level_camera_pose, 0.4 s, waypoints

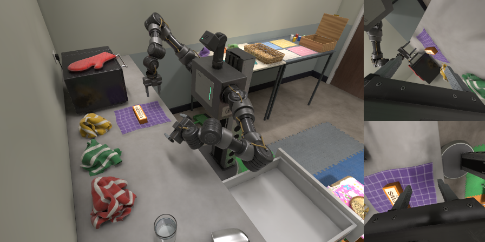R -182 738 1203, 0 100 0, 90 0 43, 66. L -34 669 799, -40 39 83, -63 54 -56, 110. Camera 1739, 0 63 78, 100 0 0
R454684551500600500590500543066 L492667450460539583437554444110

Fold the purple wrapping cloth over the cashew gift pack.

L478665487493562578418541460110
